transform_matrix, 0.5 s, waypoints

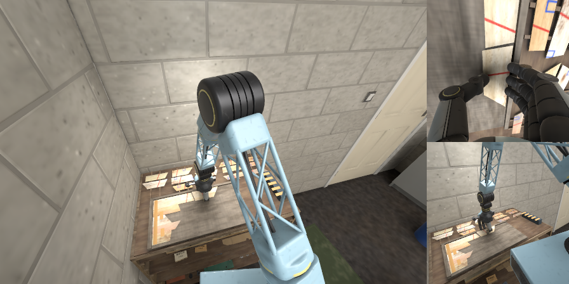R 603 225 58, 18 4 -98, 96 19 19, 35, tips 0 -30 176, 30 27 178, 0 28 178, -30 28 178. Base. Camera 26 199 886, 79 -4 -61, -5 -100 0
matrix: -0.192 0.964 0.182 0.603 0.981 0.188 0.039 0.225 0.003 0.186 -0.983 0.058; gripper: 0.035; thumb: 0.000 -0.030 0.176; index: 0.030 0.027 0.178; middle: 0.000 0.028 0.178; ring: -0.030 0.028 0.178
base: 0.000 0.000 0.000

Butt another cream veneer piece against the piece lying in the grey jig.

matrix: -0.192 0.964 0.181 0.606 0.981 0.188 0.039 0.230 0.003 0.186 -0.983 0.056; gripper: 0.020; thumb: 0.000 -0.025 0.174; index: 0.030 0.025 0.177; middle: 0.000 0.025 0.177; ring: -0.030 0.025 0.177
